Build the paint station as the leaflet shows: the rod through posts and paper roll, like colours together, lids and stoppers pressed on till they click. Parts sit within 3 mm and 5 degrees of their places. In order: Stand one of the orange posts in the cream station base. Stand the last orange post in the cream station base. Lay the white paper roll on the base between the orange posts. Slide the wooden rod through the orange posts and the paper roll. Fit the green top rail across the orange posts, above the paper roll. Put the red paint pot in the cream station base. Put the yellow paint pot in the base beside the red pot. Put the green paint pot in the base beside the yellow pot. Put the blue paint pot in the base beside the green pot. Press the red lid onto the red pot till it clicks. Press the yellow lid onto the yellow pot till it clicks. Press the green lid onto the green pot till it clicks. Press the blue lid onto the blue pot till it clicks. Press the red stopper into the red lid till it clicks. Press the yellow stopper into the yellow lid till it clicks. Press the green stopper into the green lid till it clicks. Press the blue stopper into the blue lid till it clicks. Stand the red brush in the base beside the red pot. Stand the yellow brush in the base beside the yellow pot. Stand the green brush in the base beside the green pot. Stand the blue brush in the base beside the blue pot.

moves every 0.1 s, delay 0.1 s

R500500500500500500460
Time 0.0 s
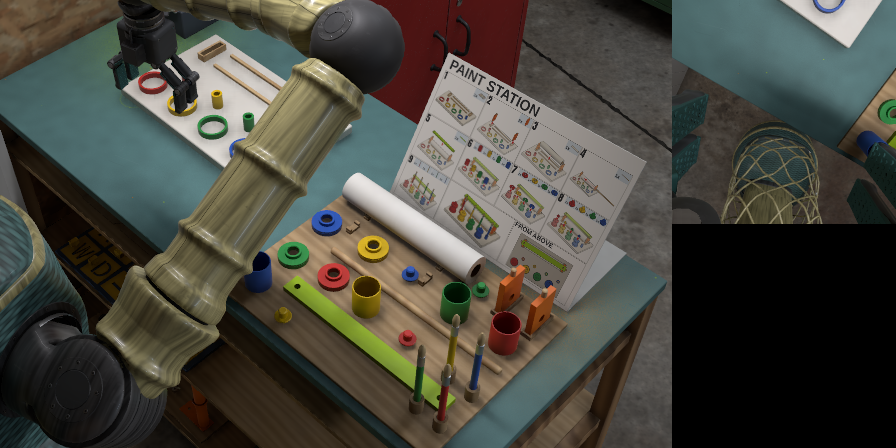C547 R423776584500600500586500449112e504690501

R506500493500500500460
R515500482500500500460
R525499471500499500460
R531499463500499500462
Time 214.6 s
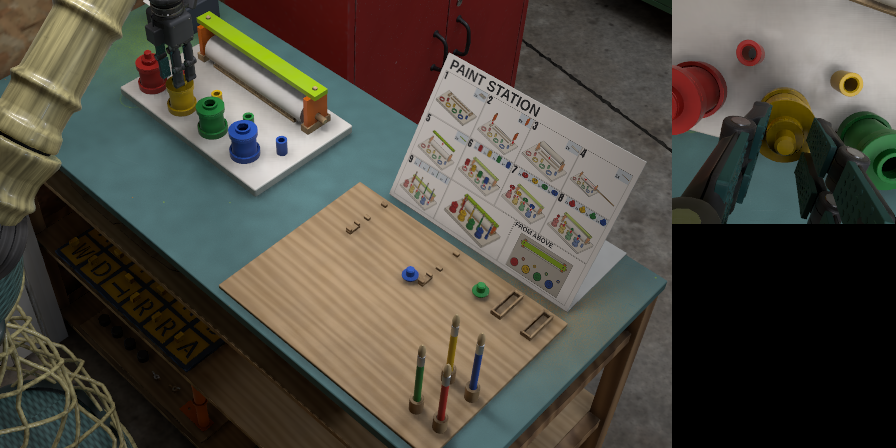C547 R419821657501600501569500428032e434681571

R520471483e514483472
R531479473e522486467
R540489467e525489465
R541497465e525493467
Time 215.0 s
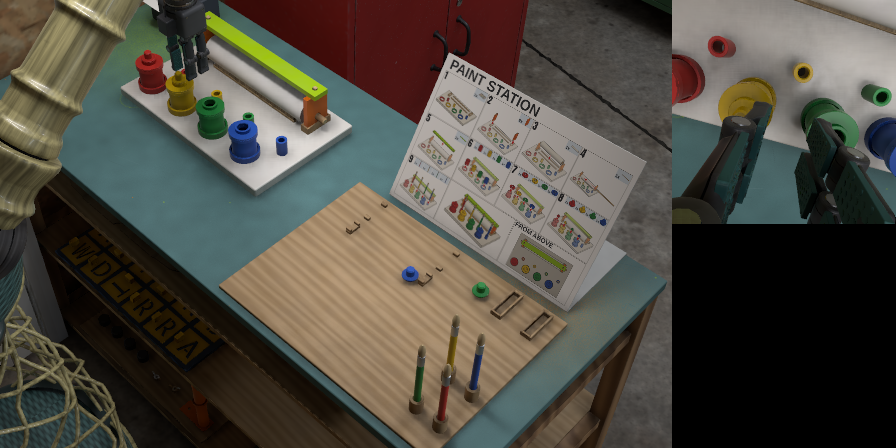C547 R429812649501600501569500428032e439675561

R540502465e524497469
R540504466e523498470
R541505465e523500470
R541505465e523500469
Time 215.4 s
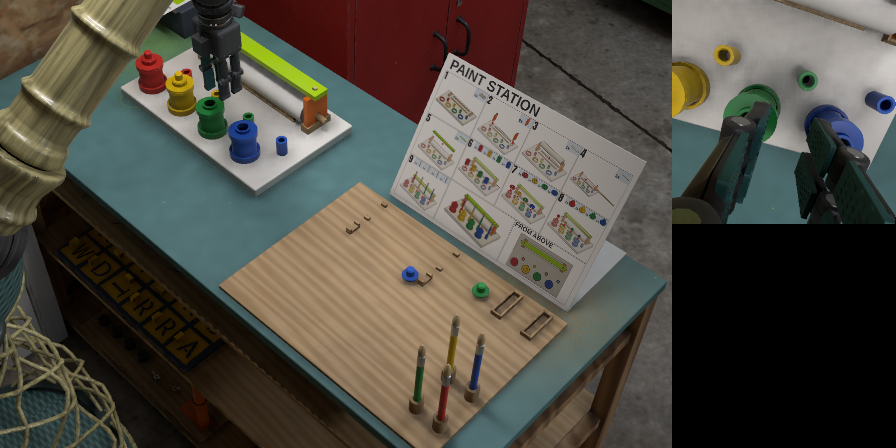C547 R446813634501600501569501428032e450673547

R541505465e522502469
R541505465e520503469
R540505465e520504469
R540505465e519504468
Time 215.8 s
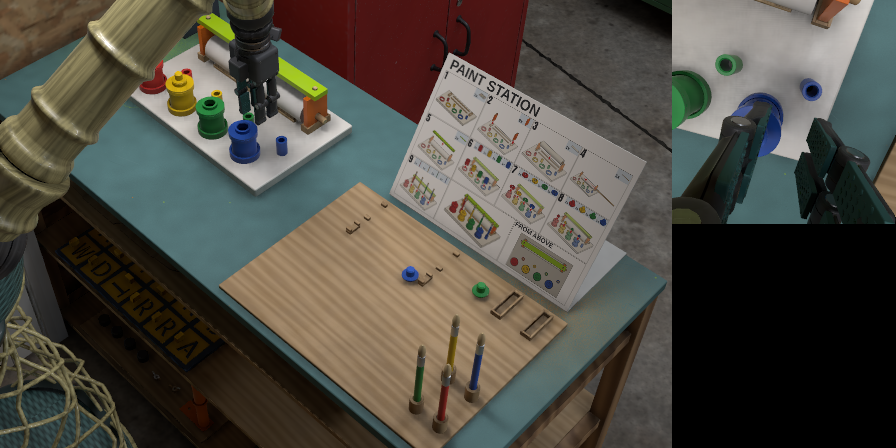C547 R464815618501600501569501428032e460674533

R541505466e518505468
R540505466e518507468
R540505466
R541505465
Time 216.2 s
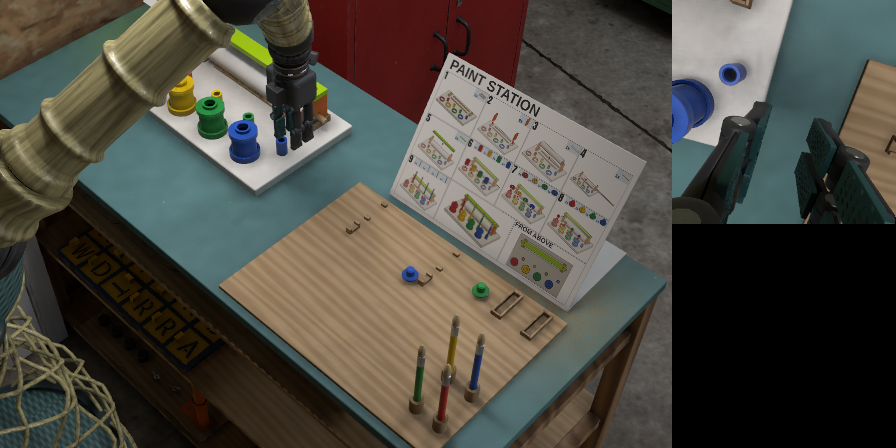C547 R481817603501600501569500428032e468677518

R541505466e515509467
R540504466e515511466
R540505465e514511467
R540505466e512511468
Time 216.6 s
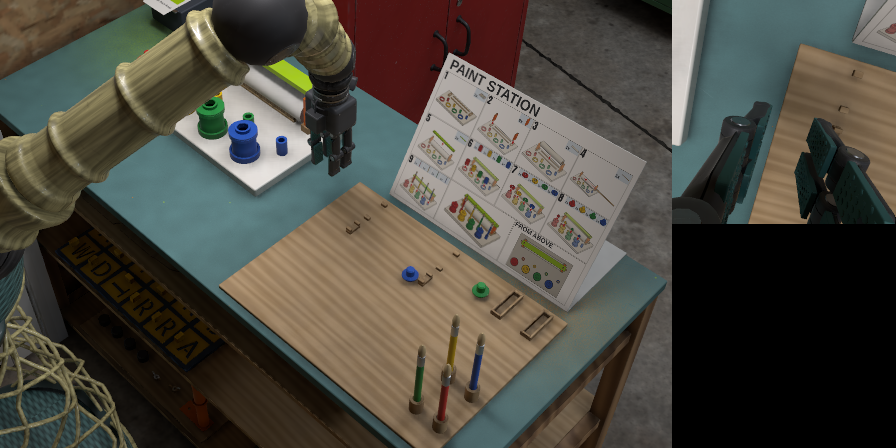C547 R499820588501600501569500428032e475681503

R541505466e511513470
R540505466e510513470
R541505465e510513471
R540505466e509514472
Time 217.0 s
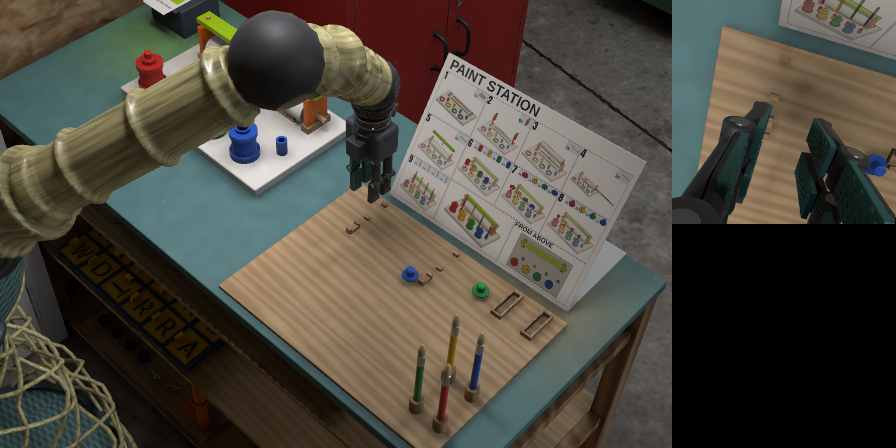C547 R519822571501600501569500428032e481688486

R541505466e508515473
R540505466e508516475
R540505466e507516476
R540505466e507517478
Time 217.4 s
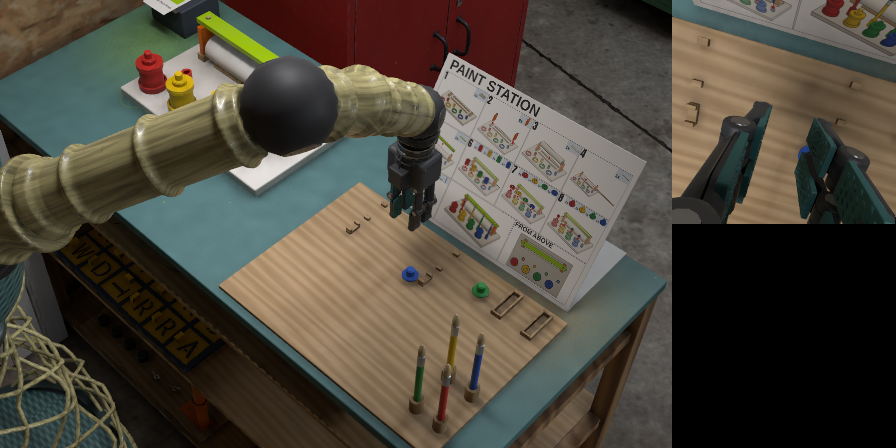C547 R534824558501600501569500428032e484693477

R540505465
R541505466
R540506466e507519483
R538507468500500500500e507520485
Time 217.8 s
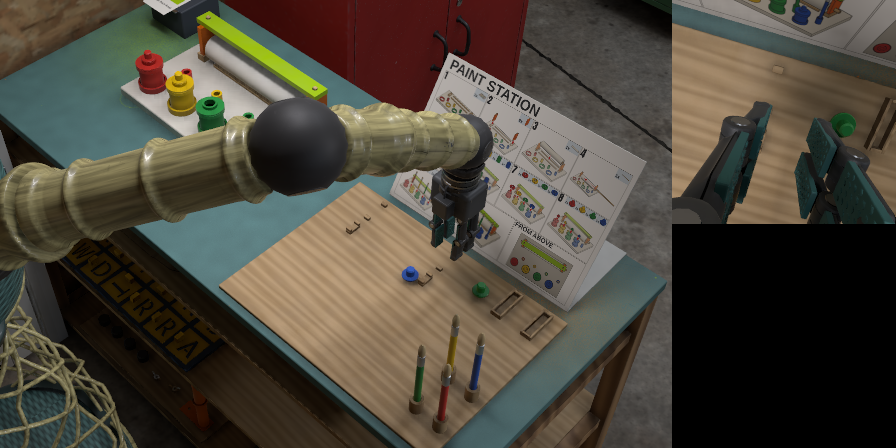C547 R554827541501600501569500428032e487703465

R529513475e507519492
R518516485e506515498
R508511494e504509501
hold
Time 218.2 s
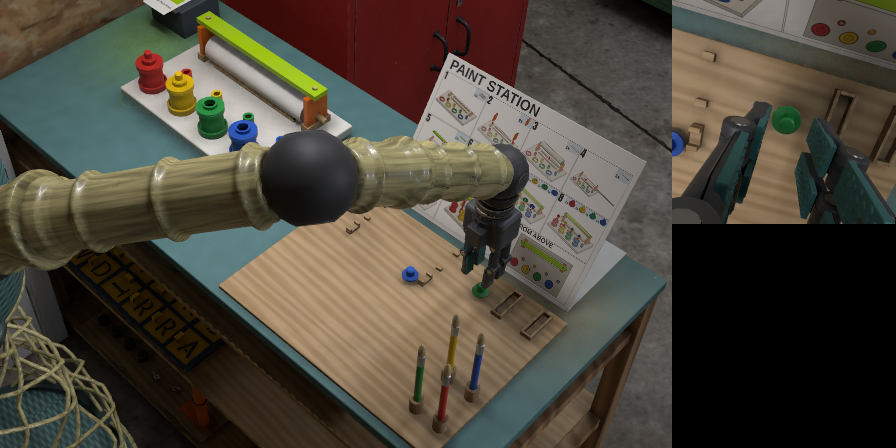C547 R563833533500600501569501428032e489709463

hold
hold
hold
R499500501
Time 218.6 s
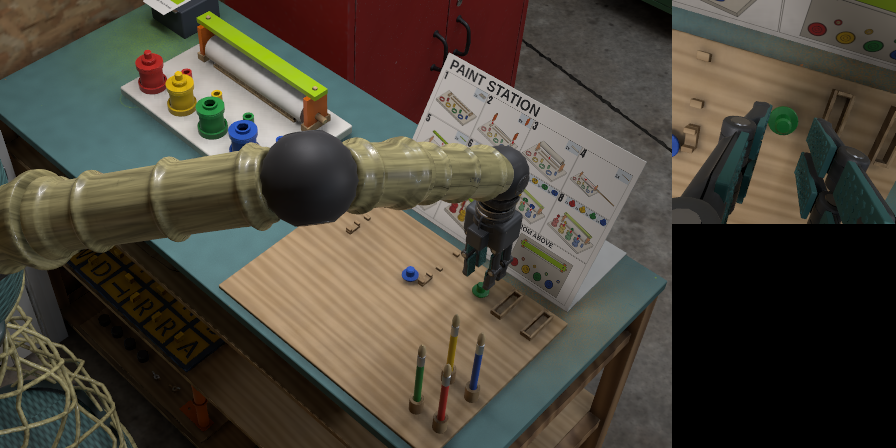C547 R563833533500600501569500428032e490709463

hold
R498499502
hold
hold
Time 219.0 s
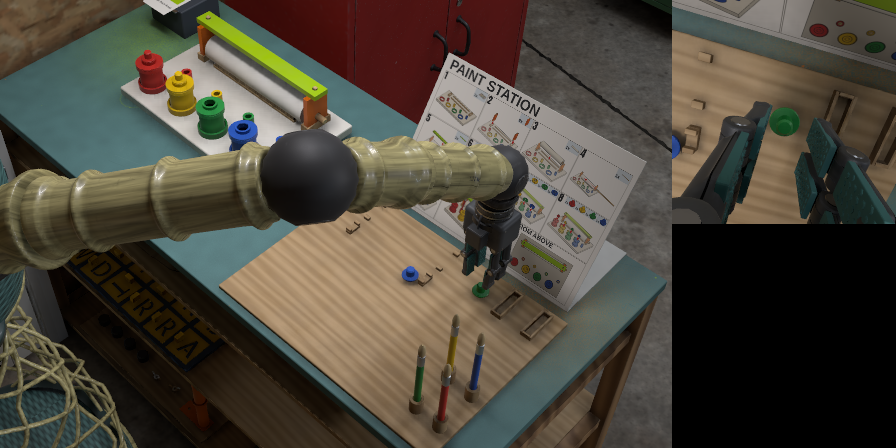C547 R563833533501600501569500428032e490709464

hold
R500509500
R500518500
R499521500
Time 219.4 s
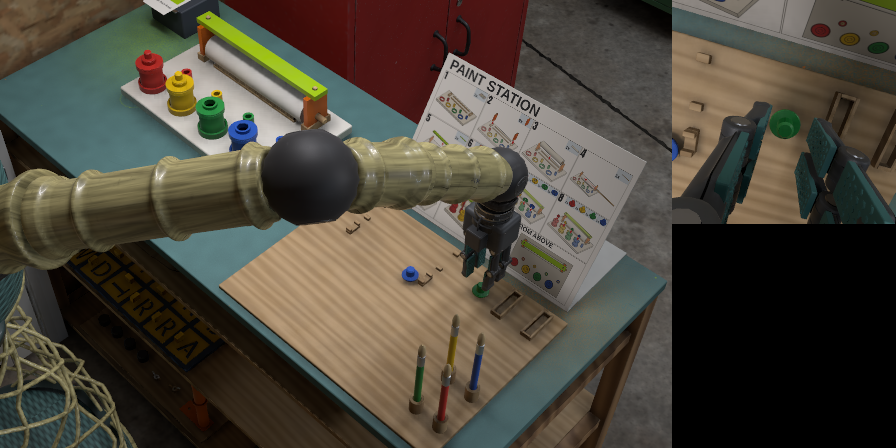C547 R563835533500600501569500428032e490710464

R500518499
R499513498
R499508500
R499504501
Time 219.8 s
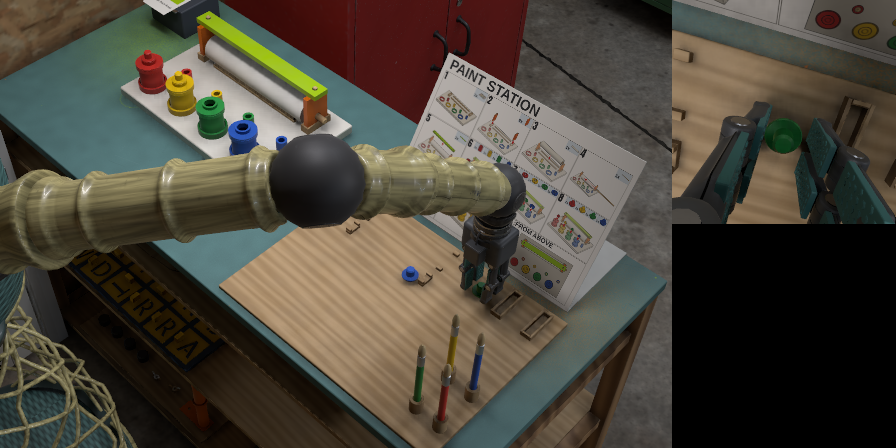C547 R563843533500600501569500428032e492714466

hold
R499499501
R499499501499500500468
hold
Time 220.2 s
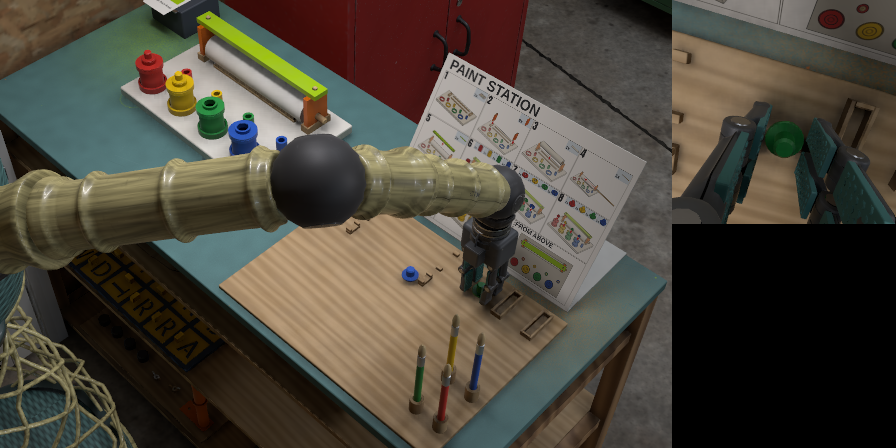C547 R563843533500600501569500428031e492714467

R500499500
hold
hold
R499499501
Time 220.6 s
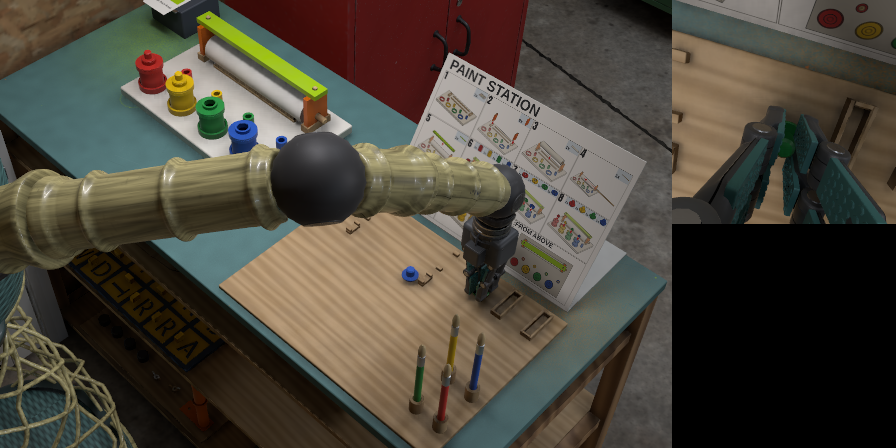C547 R563843533500600500569500428011e492714467

Re500502496
hold
hold
R500500500
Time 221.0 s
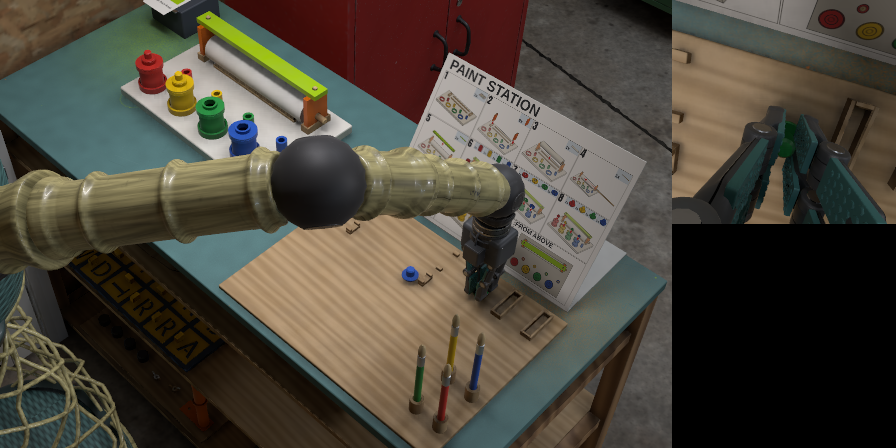C547 R563843533500600500569500428011e492714467

R496494503
R489484509
R478479518
R466482528
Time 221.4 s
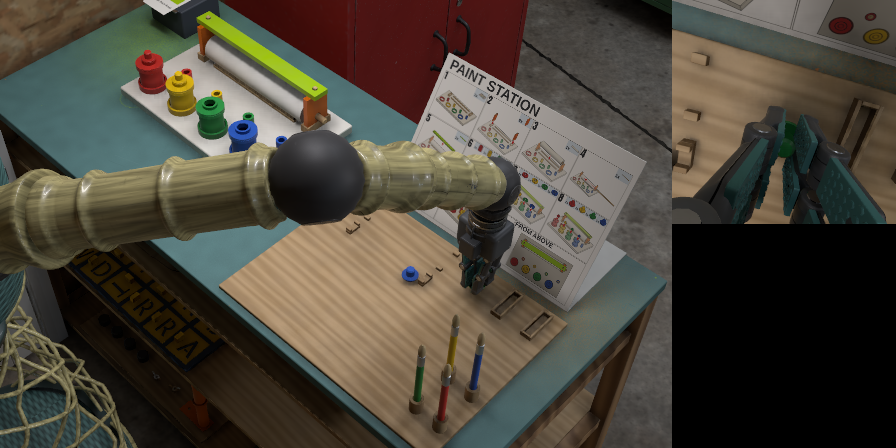C547 R558838537501600500569500428011e490710467

R458487534e493478517
R456489536e493480518
R456490535e493481520
R457490536e493481523
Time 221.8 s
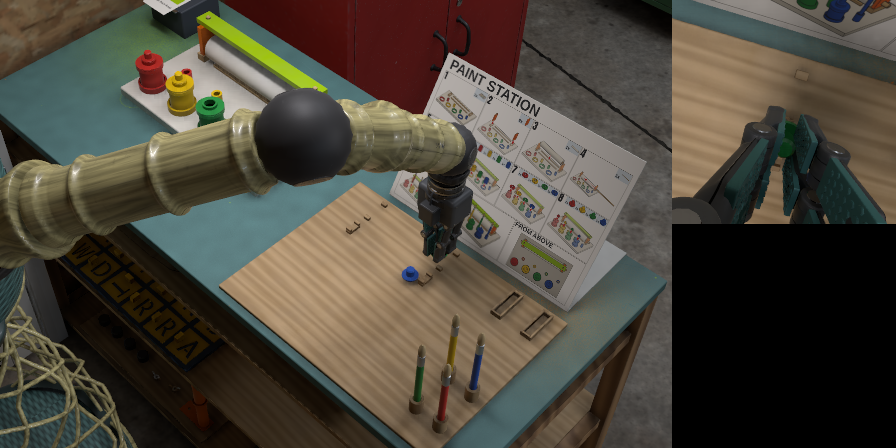C547 R543834550501600500569499428011e488702473

R457490536e492482524
R457490536e491482526
R456490536e491483528
R456490536e490484529
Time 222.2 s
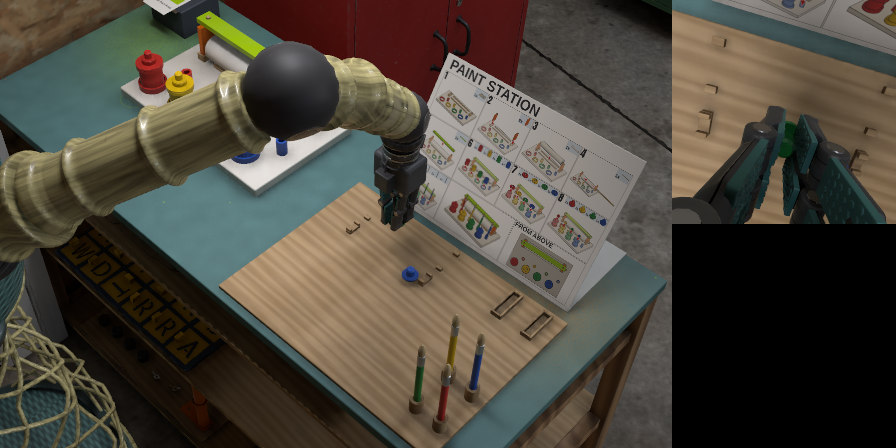C547 R524830565501600500569499428011e484693484

R457491536e489485529
R457490536e489486530
R457490535e488486530
R457490535e486487531
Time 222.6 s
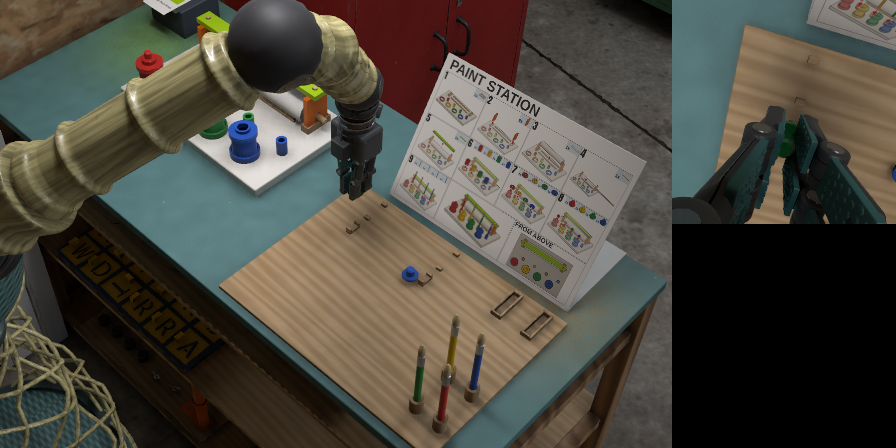C547 R506826581501600500569499428011e479686497

R456491535e485488532
R457490536e485488532
R457491535e484489532
R457491535e483491532
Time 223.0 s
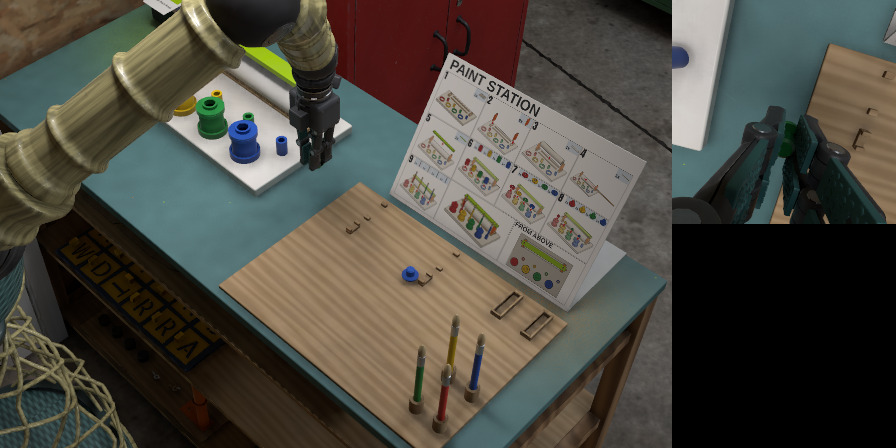C547 R487822597501600500569499428010e473680511

R457491535e482492532
R457490535e481492532
R456490536e481493531
R457491536e480495531
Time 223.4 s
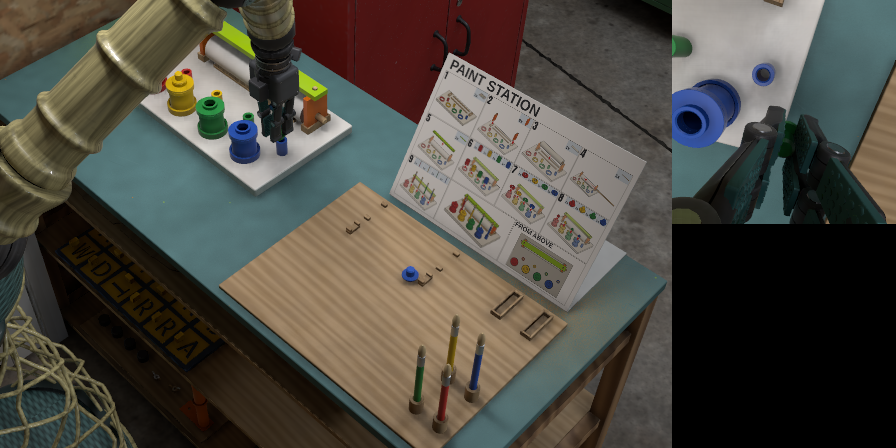C547 R467817614501600500569500428010e462675529

R457491535e479496531
R457491535e479496530
R457491535e478497530
R457492535e477499530
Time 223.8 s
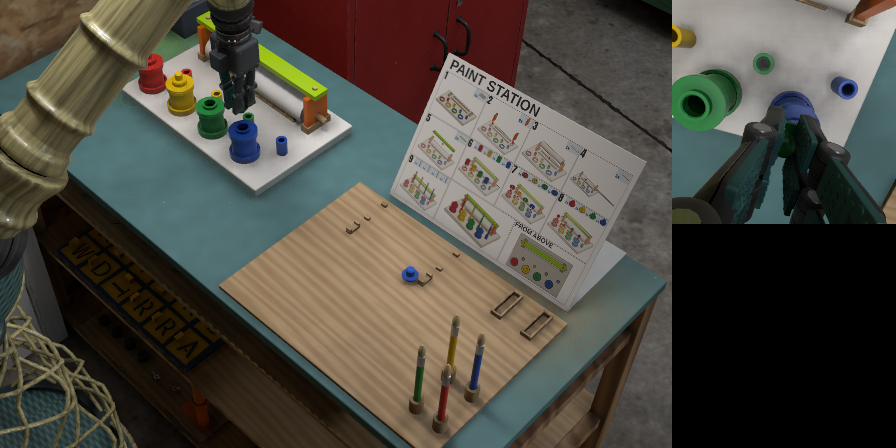C547 R450814627500600500569500428010e455673539

R463497531e480502528
R473506523e486506525
R484510513e493507517
R494507505e498504507
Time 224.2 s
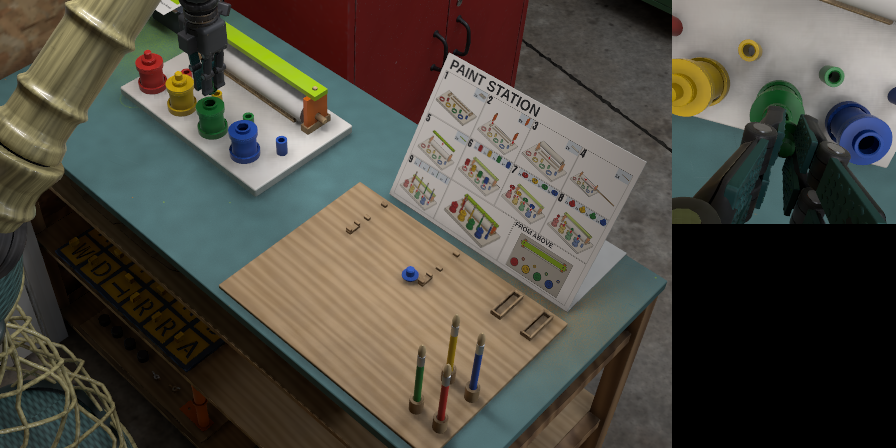C547 R436814639500600500569500428010e446674552

hold
R500499499500500500500
hold
hold
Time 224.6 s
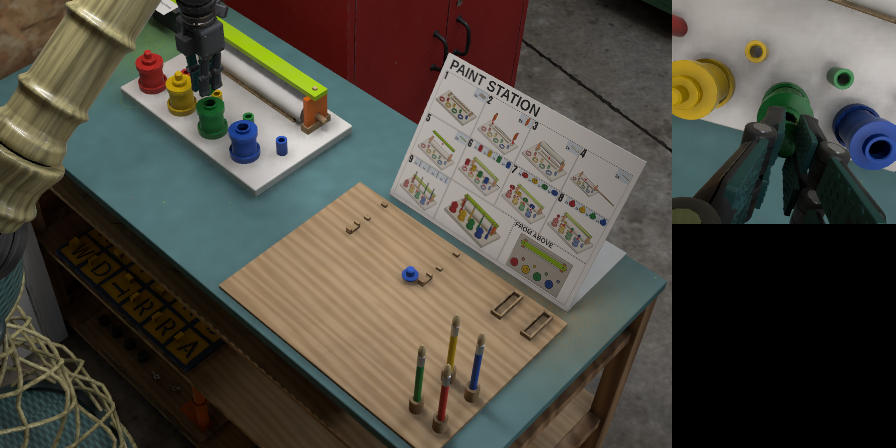C547 R435815640500600500569500428010e446675554

hold
R501500499
R502500499
hold
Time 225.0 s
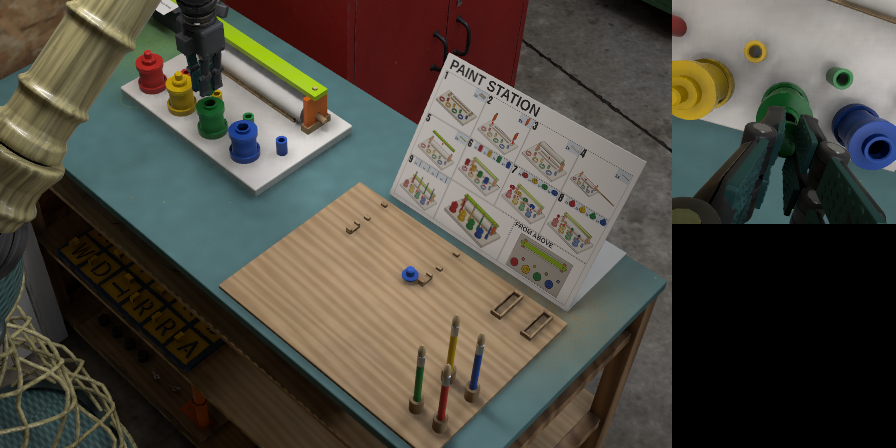C547 R436815640500600500569500428010e446675554

hold
R500499500
hold
R500501500
R499508500
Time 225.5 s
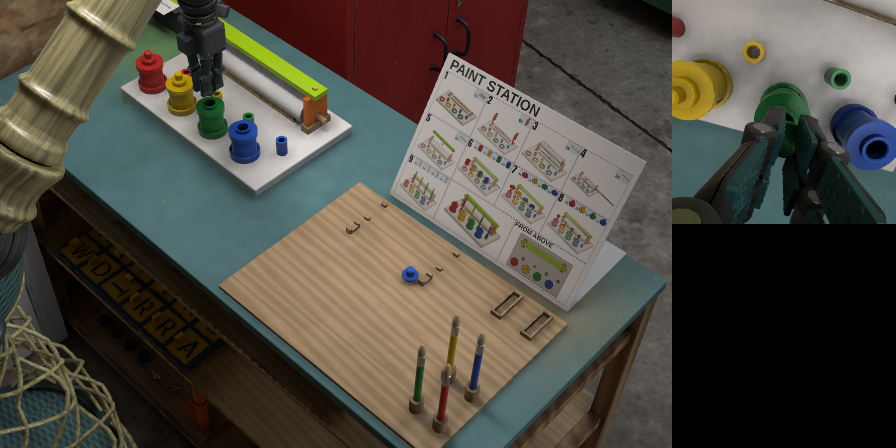C547 R436815640500600500569500428010e446675553

R499514500
R500514500
R500511500
R499509500
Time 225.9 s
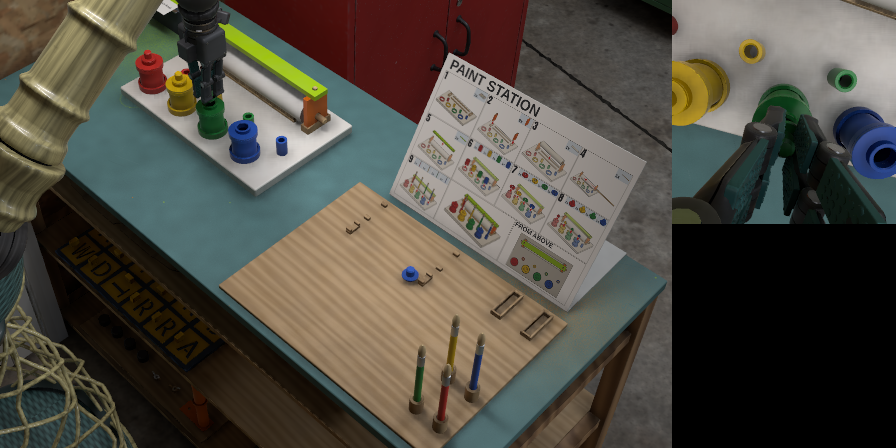C547 R436820640500600500569500428010e446677556

R499508500
R499505500
R500502500
hold
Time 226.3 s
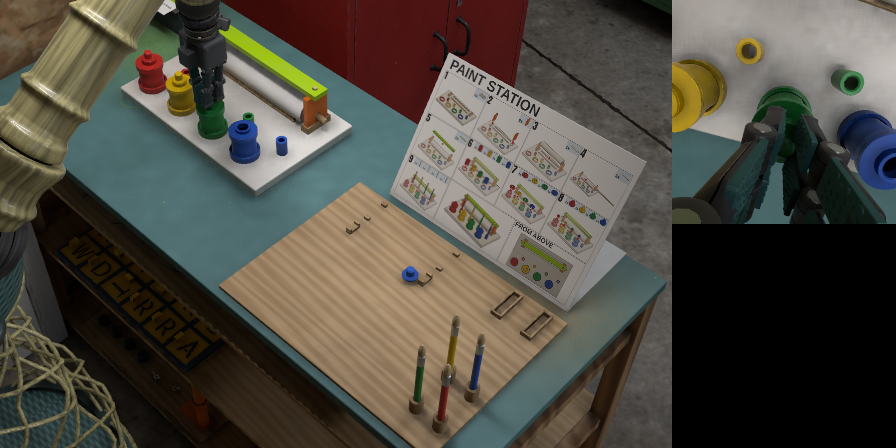C547 R436823640500600500569500428010e446678558

hold
R500505500
R500509500
R500513500e503507505
R500516500
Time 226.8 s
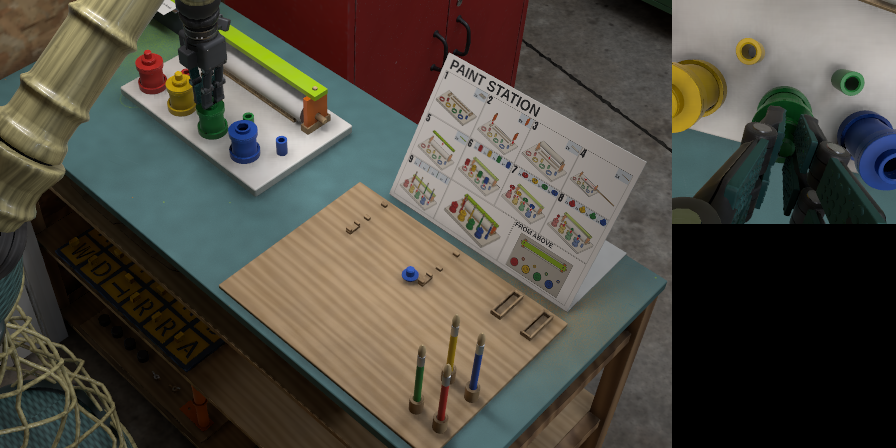C547 R436823640500600500569500428010e446679558

hold
hold
R500510500
R500504499
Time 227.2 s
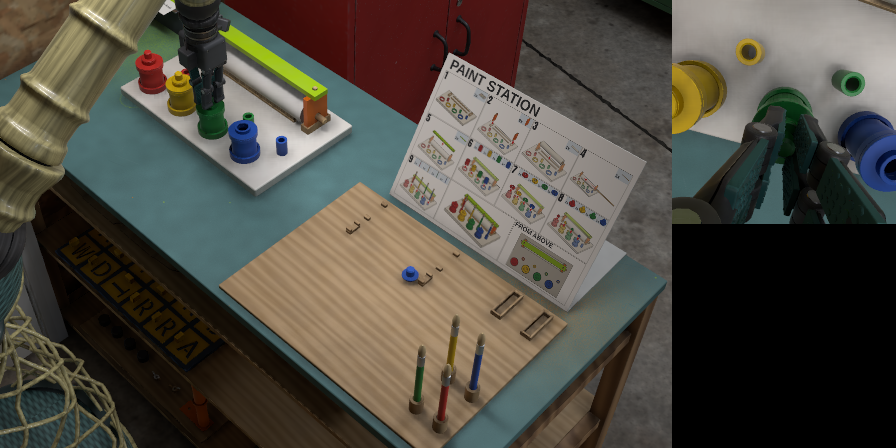C547 R436823640500600500569500428010e447679558

R500498499
R500494500
R500493500
hold
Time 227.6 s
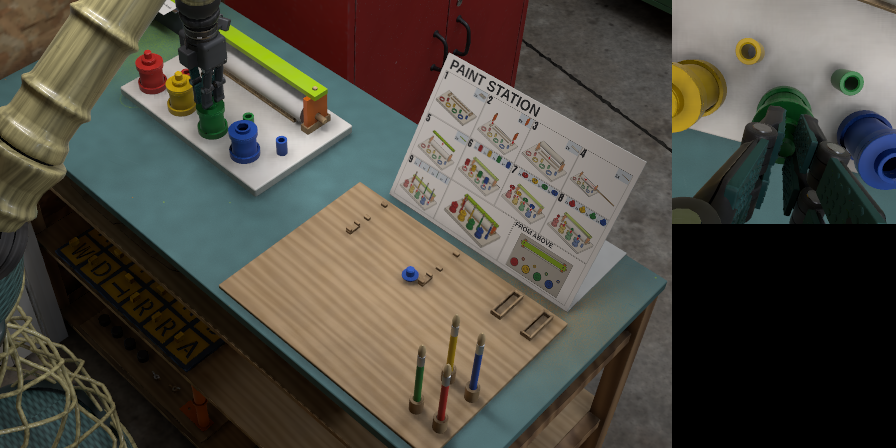C547 R436823640500600500569500428010e446678557

hold
hold
hold
hold
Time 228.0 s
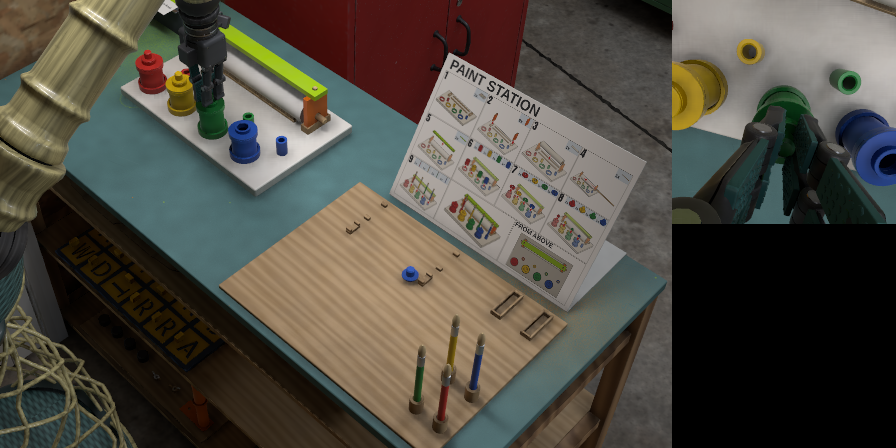C547 R436822640500600500569500428010e446678557

R499499500
hold
hold
R499500501
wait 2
R500503500
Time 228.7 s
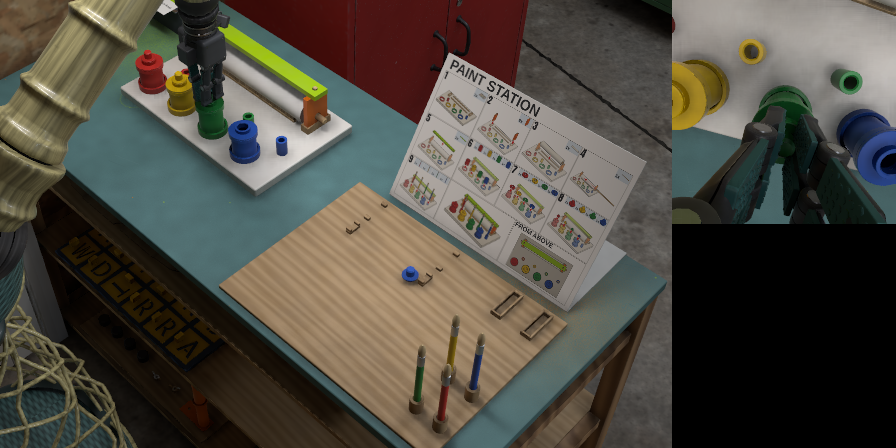C547 R436821640500600500569500428010e446678557

R500506500
R500505500
R500502499500500500521
R500499499
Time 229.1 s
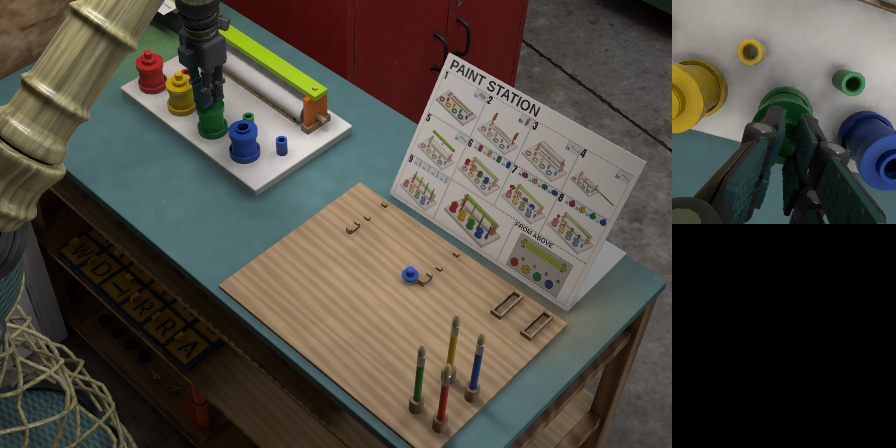C547 R436823640500600500569500428010e446678558

R500498500
hold
R500500500
hold
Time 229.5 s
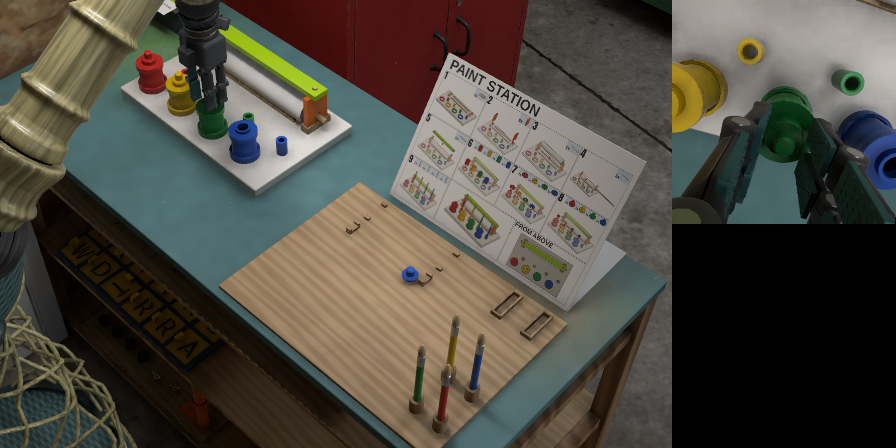C547 R436823640500600500569500428031e446678558

hold
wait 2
R503486497500498500500e504494489
R508474492500496500500e508488477
R519473481500491500500e516488466
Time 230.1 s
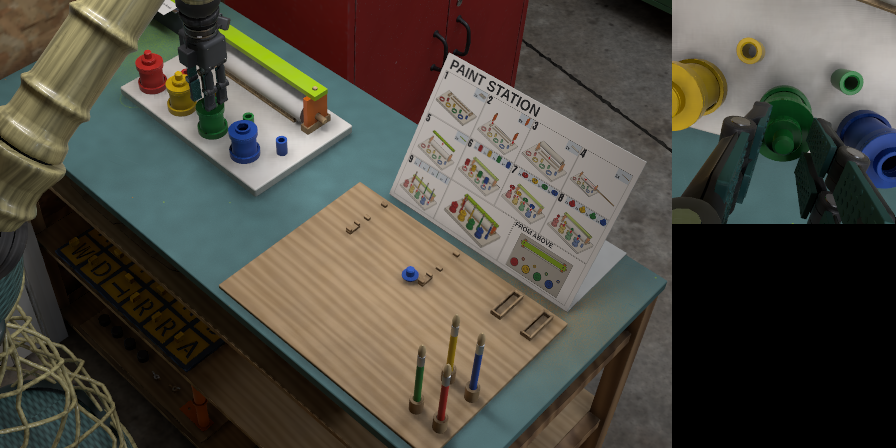C547 R436821639500600500570500429031e446677556

R529481470500486500500e525494459
R536491464500483500500e531499455
R538499462500482500500e532505457
R538505462499481500500e531509459
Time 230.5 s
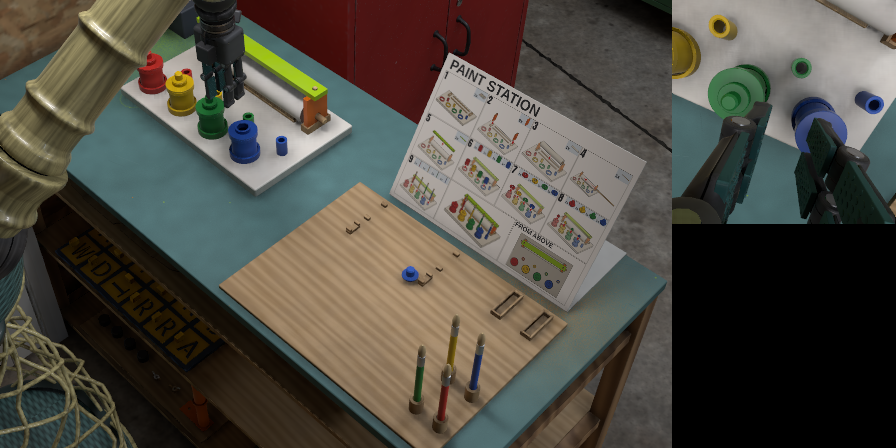C547 R450812626500600500584500446031e459675535

R538507463499481500500e529511459
R538507462500482500500e527511458
R538507462500483500500e525512457
R538507461499482500500e523513457
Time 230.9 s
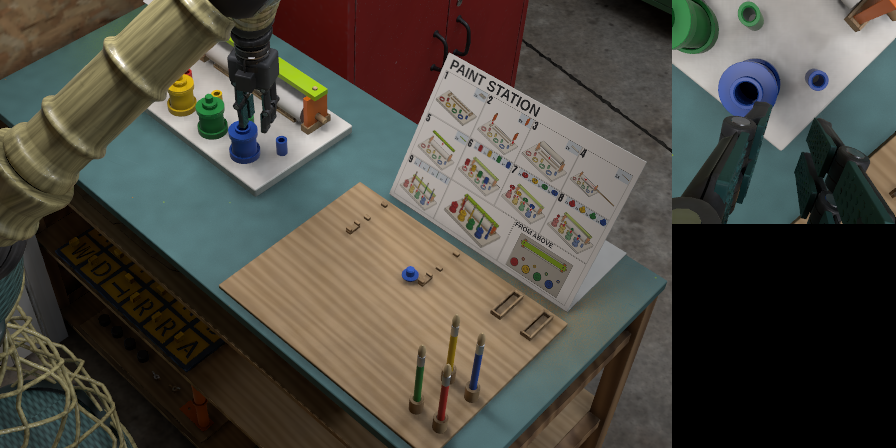C547 R464815611500600501595500468031e469678521

R538508462499482499500e521515457
R538507463500482499500
R537507463500482500500
R537507463500482500500e515517456
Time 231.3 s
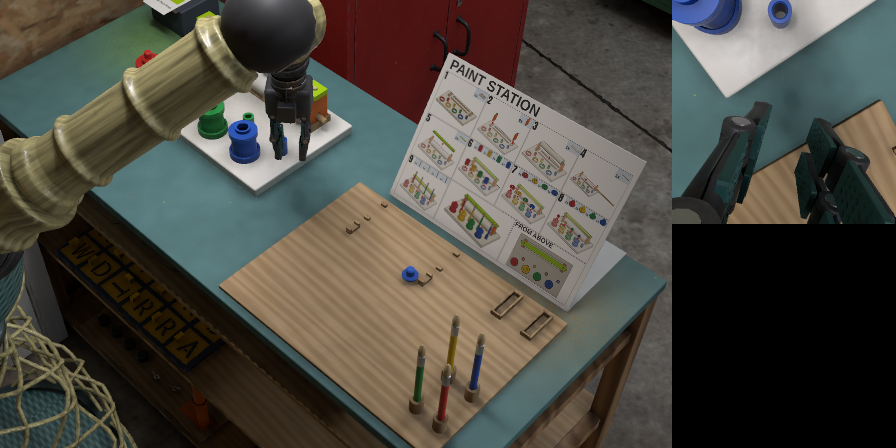C547 R480818595500600500600500494031e478685501

R538508463500482499500e514519456
R538507462500482499500e511519457
R538507463499482500500e509519458
R537507463499482500500e508520460
